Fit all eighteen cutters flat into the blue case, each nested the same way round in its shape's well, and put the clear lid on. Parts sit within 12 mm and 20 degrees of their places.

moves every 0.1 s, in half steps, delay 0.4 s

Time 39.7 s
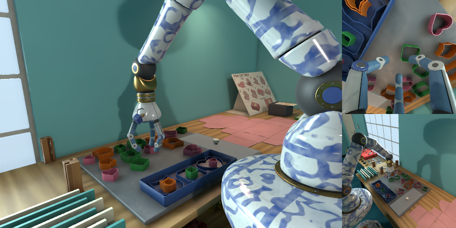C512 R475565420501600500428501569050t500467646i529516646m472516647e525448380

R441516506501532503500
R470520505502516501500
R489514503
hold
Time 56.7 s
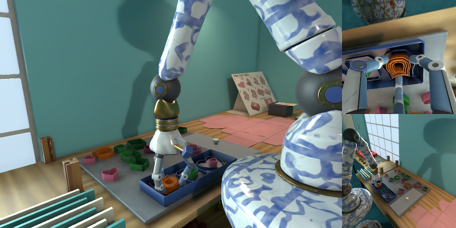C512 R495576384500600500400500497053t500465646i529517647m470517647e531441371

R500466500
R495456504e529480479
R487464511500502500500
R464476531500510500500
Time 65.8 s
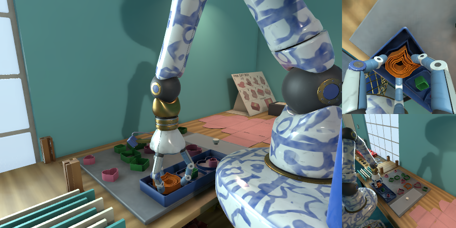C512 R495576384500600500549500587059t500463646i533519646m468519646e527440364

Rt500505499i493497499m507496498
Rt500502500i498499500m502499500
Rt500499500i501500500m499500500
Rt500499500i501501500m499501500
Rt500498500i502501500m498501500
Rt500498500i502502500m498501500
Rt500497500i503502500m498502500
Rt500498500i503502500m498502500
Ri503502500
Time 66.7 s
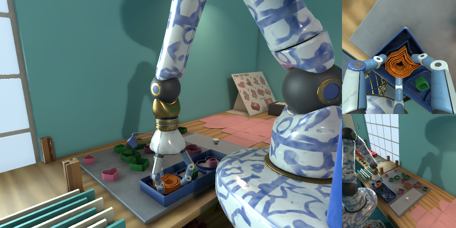C512 R495576384500600500549500587062t500461647i534519646m467519647e526440364

Rm498501500
R500496500
R500476500i500500501m499500500
R499458502i499500500
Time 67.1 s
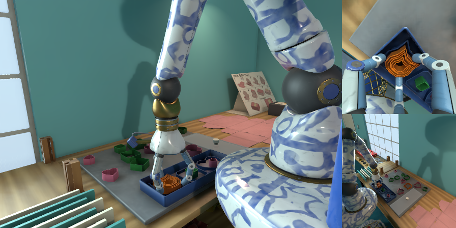C512 R495576384500600500549500587067t500458647i536521646m464521647e526440364

R495460511500502500500
R483472525500504500500
R456480563500512500500
R433482600500520500500e452528523
R424484618500524500500e440538530
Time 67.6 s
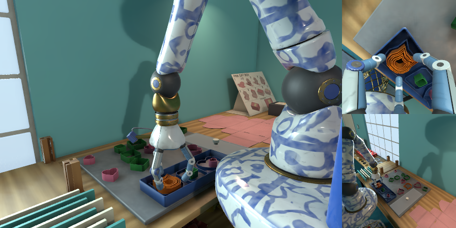C512 R495572384500600500549500587069t500458647i538522647m463521646e530438363

R423488615502524501500e440544539
R426492613502522501500
R426498613502522501500
R425502612502524501500
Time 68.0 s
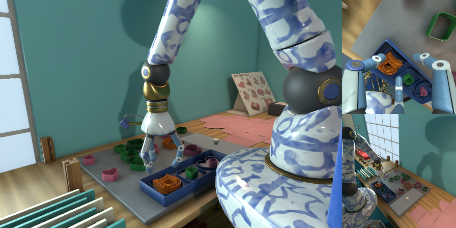C512 R487566397500600499556501583069t500458647i537522646m463521646e527440366

R425506612502524501500
R425510612501522503500
R427514611503522504500
R436516598503520504500
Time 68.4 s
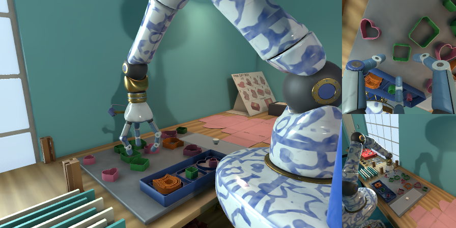C512 R470565421501600499569500572069t500458647i537522646m463521646e514451375

R446514578501516503500
R465516550501510503500
R485520526
R494512508
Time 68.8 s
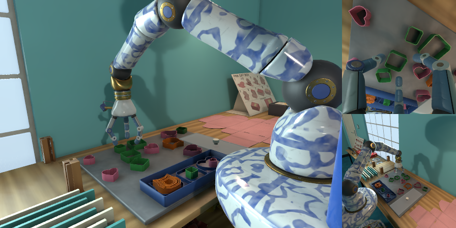C512 R456566442501600499579500561069t500458647i537522646m463521646e503470390

hold
hold
R500500500
R500502500t500503500i498498500m502499500
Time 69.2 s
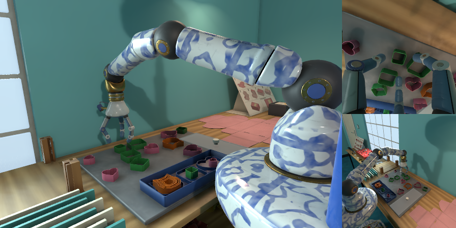C512 R447570456501600499585500553069t500458647i537522646m463521646e501485400

R500506500500502500500t500505500i496497500m504498500
R497510501t500505500m504498500
R497510501t500505500i496498500m504498500
R498512499t500504500i496498500m504498500
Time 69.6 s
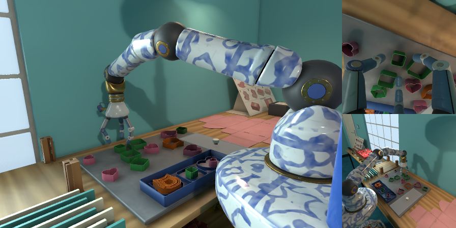C512 R446571456500600500585500553069t500458647i537522646m463521646e501485400

R500516500t500501500i499500500m501499500
R500522500t500502500i498499500m502499500
R500526500t500501500m502499500
R500526500t500502500i498499500
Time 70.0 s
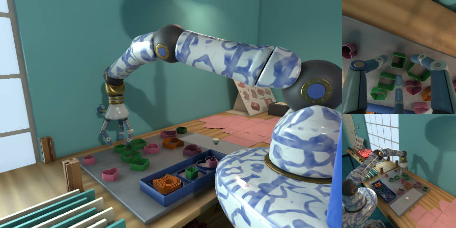C512 R446573456500600500585500552058t500464647i532519646m467519647e500486401

R500516500i498499500m502499500
R500506500t500499500i499499500
Rt500499500
hold
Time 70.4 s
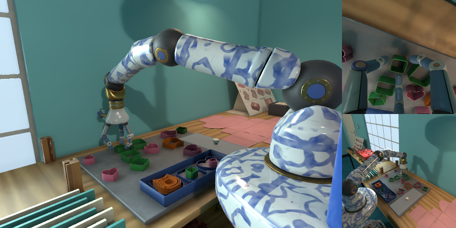C512 R446577456500600500585500552054t500466647i530518646m469518647e500489401

Rt500503500i498499500m502499500
Rt500505500i496498500m504498500
Rt500505500m504498500
Rt500505500i496498500m504498500
Rt500504500i496498500m504498500
Rt500503499i497498499m503498499
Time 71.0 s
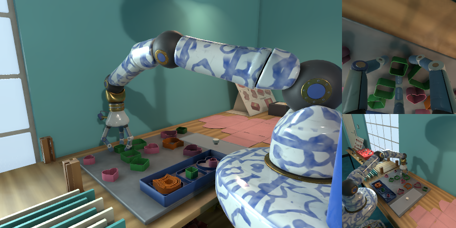C512 R446579456500600500585500552050t500467647i529517646m471517646e499490401

Rt500505498i493496497m507496497
Rt500507497i491494496m509494496
hold
Ri492495497m508496497
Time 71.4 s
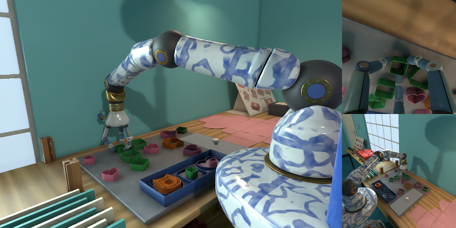C512 R446579456500600500585500552041t500472647i525515646m475515647e499490401

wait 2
R500476500
R501454498
R509444491
R523450481
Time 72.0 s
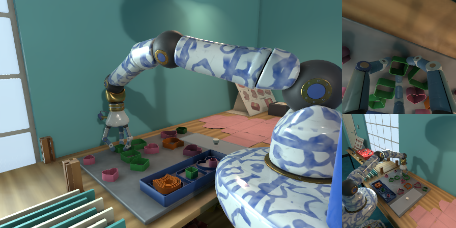C512 R446579456500600500585500552038t500474646i524514646m477513646e499490401

R559462451500502500500
R594474422500504500500
R607482409501504498500
R607488411499504497500
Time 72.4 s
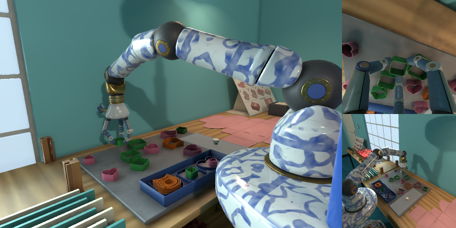C512 R447570455500600500585500552038t500474646i524514646m477513646e501484400

R603494413499504497500e551424441
R603498413499504497500e553434444
R603502413497504496500
R603506413497504496500
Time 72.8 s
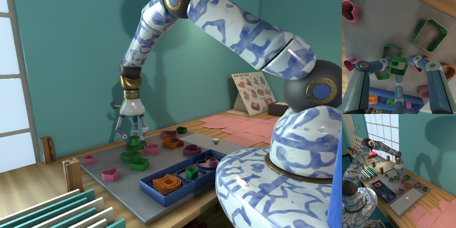C512 R463565442499600501586501550037t500474646i524514646m477513646e508461386

R602510415499504497500
R599514416499504497500
R588514426
R570514442499504497500
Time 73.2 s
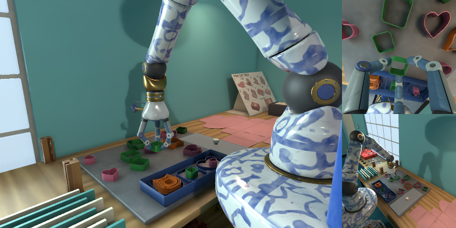C512 R488565421499600500588501547037t500474646i524514646m477513646e520446375

R544520462
R523524482
R507518495498500499500
hold
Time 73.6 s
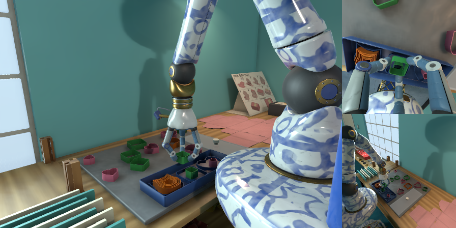C512 R508567405499600501589500545037t500474646i524514646m477513646e533437369

hold
hold
R501500503
R501500503500502500500
